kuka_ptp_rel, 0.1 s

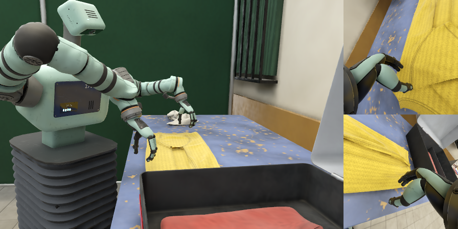R joints 121 34 -100 116 -134 82 -94, 437 33 78, -13 -2 -99, 99 7 -14, 47, tips 13 9 105, 18 69 106, 3 69 105. L joints -44 57 57 136 100 -86 41, 263 479 74, -14 -2 -99, -98 -14 15, 48, tips 12 -9 105, 18 -69 105, 3 -70 106. Torso joints 168. Base. Camera 994 -490 352, -63 75 -19, 76 65 2

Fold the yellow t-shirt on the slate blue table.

R: PTP_REL {A1 0.14, A2 -0.13, A3 -0.35, A4 -0.79, A5 -0.03, A6 0.81, A7 0.76}
R: GRIP(47.1)
L: PTP_REL {A1 1.66, A2 2.39, A3 -1.95, A4 -0.69, A5 -0.55, A6 0.71, A7 0.60}
L: GRIP(47.8)
